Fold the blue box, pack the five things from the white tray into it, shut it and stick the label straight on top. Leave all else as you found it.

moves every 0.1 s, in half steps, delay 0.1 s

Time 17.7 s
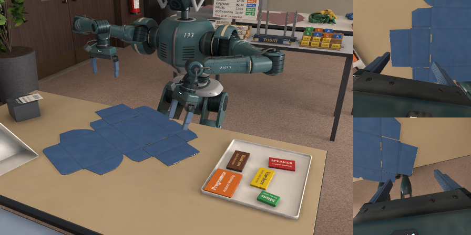C527 R422638625500600501410499543110e383594688 L507656537476596488454500589110e594603560

L552506529523482481500
L541504523518486485500e508508503
L532500518512488487500
L523500515509492490500
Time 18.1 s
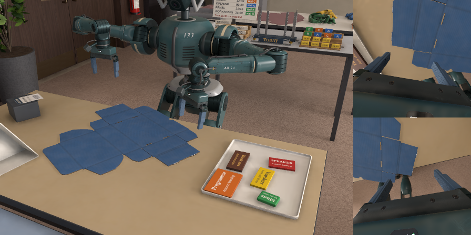C527 R422638625500600501410500543110e383594688 L518658543491600501441493580110e597603561

L512500508506496493500
L506500504
hold
hold
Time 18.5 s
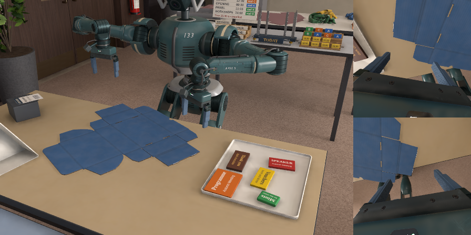C527 R422638625500600501410499543110e383594688 L522658546496600506437493578110e597604561

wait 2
R504502500501502497500
R513502501502504493500
R524504501502508489500
R536506503502514484500
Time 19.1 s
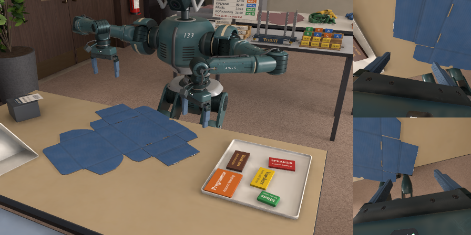C527 R423638625502600501411501545110e383594688 L522657546496600506438493578110e597604561

R547506505504520477500
R558504506508524471500e500496500
R569502506510530466500e502492499
R576496507515534462500e500496500
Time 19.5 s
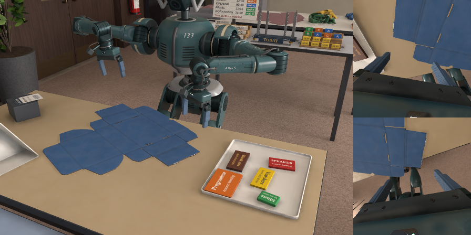C527 R433639626518598503419513557110e383595687 L522658546496600506438493578110e597604561

R583488509520540456500
R589480509527548453500e500500500
R594470505536554450500e500498496
R594460500544558447500e501496497
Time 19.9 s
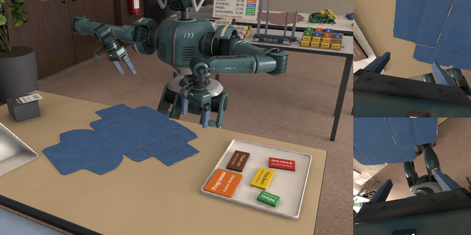C527 R450637628549587507446524580110e383594687 L522657546496600506438493578110e597604561

R590452495554562445500e500496500
R582442485564568443500e500500500
R571436473573570444500e499502498
R559434458585572442500e499498498
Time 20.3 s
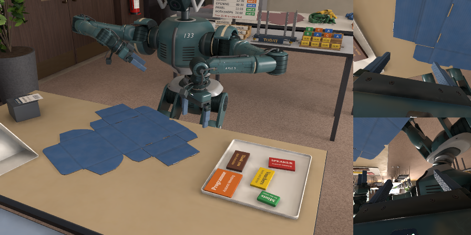C527 R469627626581559504494501600110e383593686 L522657546496600506438493578110e597604561

R544436447593572441500e501496497
R525444432603572439500e498498501
R505460423609572439500
R487482415616572438500e500500500
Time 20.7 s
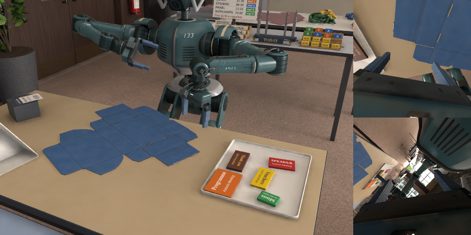C527 R479614615596523483528433568110e384592685 L522657546496600506438493578110e597604561

R473506412623572436500e499496498
R459528415623572436500e501496497
R448542419620574434500
R442546426612574435500
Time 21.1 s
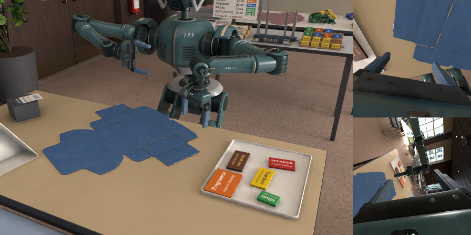C527 R474614597584511447499402479110e384592684 L522658546496600506438493578110e597604561

R440552439603572439500
R440562456599572440500
R445570480596570444500
R451576502593568447500
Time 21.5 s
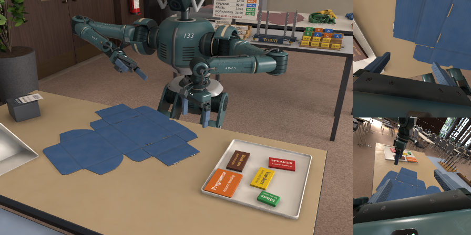C527 R462625584557530424437456436110e383594682 L522657546496600506438493578110e597604561

R459578522588566451500
R468578540586566456500e498512490
R477572556584562461500e500514489
R485564566580558469500e496514491
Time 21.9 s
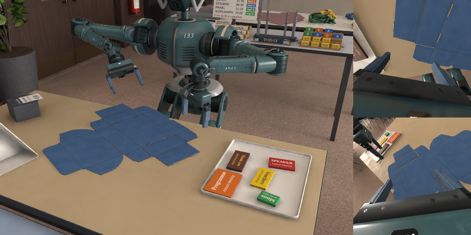C527 R453642588538562432408523469110e383596681 L522657546496600506438493578110e597604561

R490556575576556475500e498512490
R495544581572550481500e499508492
R497534582567546485500e501506491
R499522580561540492500e499510492
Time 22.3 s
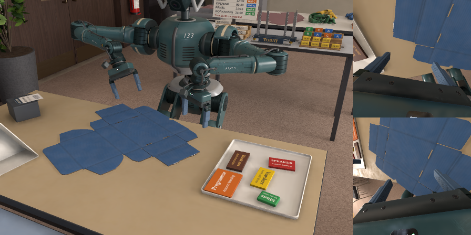C527 R451654603531587461414543527110e382599679 L522658546496600506438493578110e597604561

R499514575556534496500e499508492
R499508571551530498500e500506494
R500502562543526501500e501508491
R501500553537520501500e500508494
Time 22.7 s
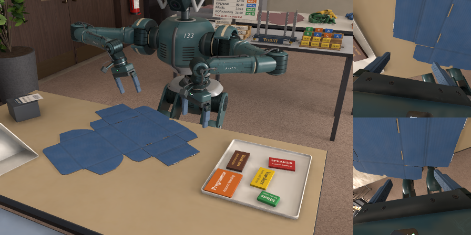C527 R451657620529595492429528565110e382601678 L522658546496600506438493578110e597604561

R499498543530516501500e502506493
R498496535522512502500e500502500
R499496526516508502500e501500497
R499498513509504501500e501504497
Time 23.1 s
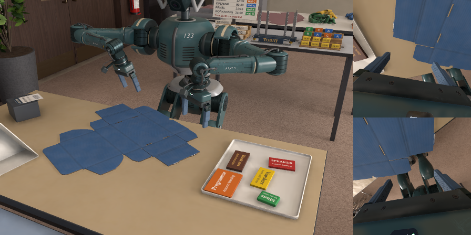C527 R451657630529595510438510578110e382602677 L522658546496600506438493578110e597604561

R500500504
hold
hold
R500500500
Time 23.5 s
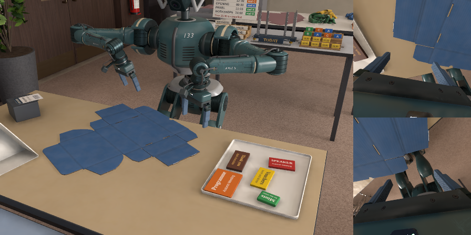C527 R451656632529595513439507579110e382603677 L522657546496600506438493578110e597604561

R500500500501500502460 L500502500500500500460
R500508500501500502460 L500508500500500500460
R503516501500500500460 L500516500500500500460
R503522503498500501460 L499520498500500500460
R503522501499500503460 L501522497500500500460
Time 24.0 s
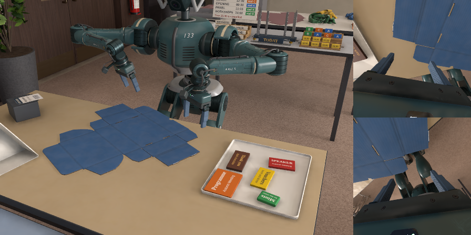C527 R451658632528595514439506579089e382603677 L522659546496600506438493578087e597604561

R503522501499500503460 L502522499500500500460
R503522501499500503460 L502522499500500500460
R503522503499500503460 L500522500500500500460
R503522501498500501460 L499522498498500501460
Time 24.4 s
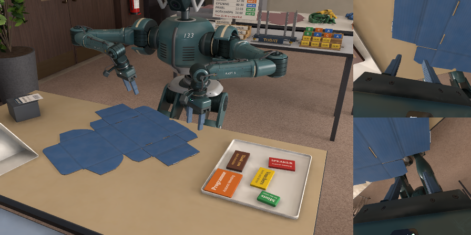C527 R452663632526596513439506579053e382605676 L522664545496600506438493578051e597606561

R503522501498500501460 L500522500498500501460
R503522501499500503465 L500520500500500500467
R503522501499500503500 L502520499
R503520501 L501522497
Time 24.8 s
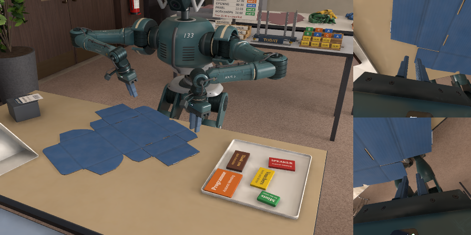C527 R452667632526596512439506579021e382607675 L522668545496600505438493578020e597608561

R503514501498500501500 L500514500
hold
L500500500
hold
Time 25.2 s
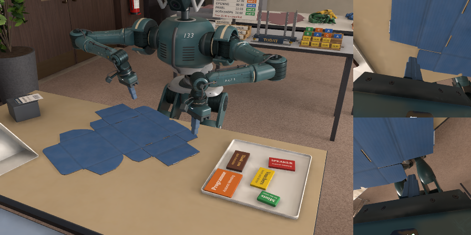C527 R453671633525596511439506579000e382608674 L522672545496600505438493578000e597609561

R500502500 L500502500
R501528497501498508500 L501528504495498498500
R504558494502496516500e511516440 L505562507491498493500
R505560492500496517500 L502562506493500492500
R502540495496498512500 L499538503
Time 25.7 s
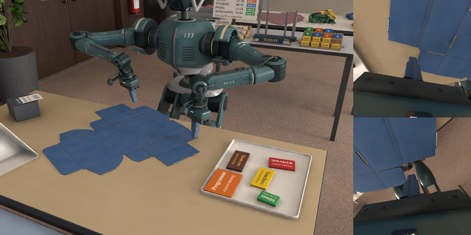C527 R453677632519597513437502578000e383610668 L523678546498600502437497577000e596611561

R503520497 L496516506
R508506493 L493508509
R509500486 L489508515
R509498486 L486508518e490498495
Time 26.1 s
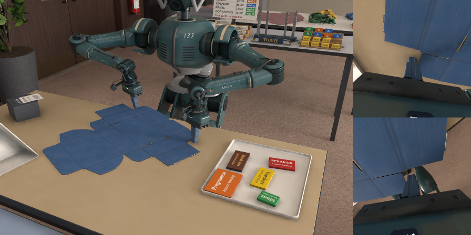C527 R454682631513598511437500577000e384612663 L523682546500600499437501578000e595613560

R507484491 L488494518
R502468495 L491476514
R488470490496494501500 L496472519501494502500
R470486484493486505500 L501486532501484504500
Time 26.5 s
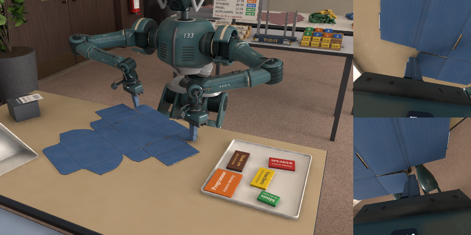C527 R455680629513598512437499577000e385611660 L521681548501600499437501578000e594612560

R456496476490478506500 L509496539501478504500
R452498469490472508500 L513500546503474501500
R450498464488468509500 L516500554503470501500
R451498457488466509500 L518500557503466503500
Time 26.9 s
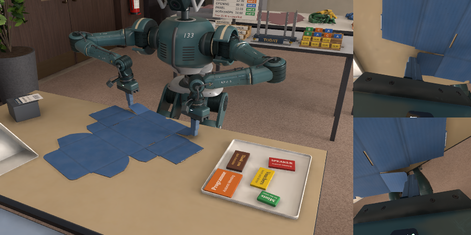C527 R447677625507599508426499568000e384609664 L523678555500600499426501568000e597612561

R453498450488464507500 L518500564503464503500
R458498446489464504500 L519498566503464501500e517498511
R478486459493474503500e502484493 L509486550503474501500e510488505
R502468478498488501500 L493470526e497486497
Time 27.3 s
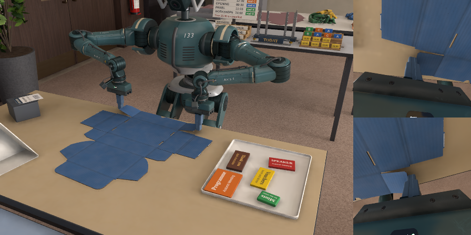C527 R436677616500600501412500547000e383607666 L528678567500600499412501547000e602612564

R517460487 L482460513
R520464490 L478462510
R499480503 L502480499
R469502514 L531502486
